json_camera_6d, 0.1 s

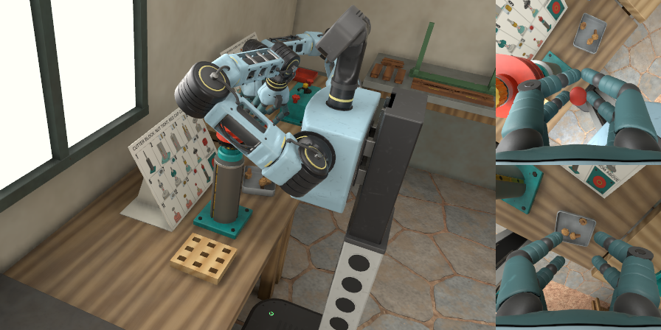R 2 -172 1540, -11 84 53, -20 -54 82, 38, tips 19 -27 131, 19 27 131, -19 27 131, -19 -27 131. L 57 -142 1329, -15 58 80, 96 -12 26, 0, tips 19 10 127, 19 -5 124, -19 -18 130, -19 18 131. Base. Camera 954, 11 -84 -53
{"right": {"position": [0.002, -0.172, 1.540], "rotation": [-0.974, 0.019, -0.228, -0.201, -0.541, 0.817], "gripper": 0.038, "thumb": [0.019, -0.027, 0.131], "index": [0.019, 0.027, 0.131], "middle": [-0.019, 0.027, 0.131], "ring": [-0.019, -0.027, 0.131]}, "left": {"position": [0.057, -0.142, 1.329], "rotation": [-0.245, -0.806, 0.538, 0.959, -0.118, 0.259], "gripper": 0.000, "thumb": [0.019, 0.010, 0.127], "index": [0.019, -0.005, 0.124], "middle": [-0.019, -0.018, 0.130], "ring": [-0.019, 0.018, 0.131]}, "base": [0.000, 0.000, 0.000]}

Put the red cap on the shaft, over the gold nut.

{"right": {"position": [0.002, -0.172, 1.540], "rotation": [-0.973, 0.019, -0.228, -0.202, -0.542, 0.816], "gripper": 0.038, "thumb": [0.018, -0.027, 0.130], "index": [0.019, 0.027, 0.131], "middle": [-0.019, 0.028, 0.130], "ring": [-0.019, -0.028, 0.130]}, "left": {"position": [0.018, -0.186, 1.290], "rotation": [-0.330, -0.812, 0.481, 0.915, -0.150, 0.374], "gripper": 0.022, "thumb": [0.019, 0.019, 0.130], "index": [0.019, -0.016, 0.129], "middle": [-0.019, -0.013, 0.128], "ring": [-0.019, 0.012, 0.129]}, "base": [0.000, 0.000, 0.000]}
